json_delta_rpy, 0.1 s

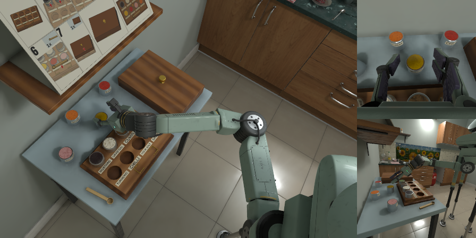R 861 -255 857, 76 -24 -60, -30 -95 0, 69. Base. Camera 535 190 1775, 5 -50 -86, -94 -32 13

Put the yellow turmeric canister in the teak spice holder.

{"arm": {"position": {"x": 1.3, "y": 0.5, "z": -1.6}}}
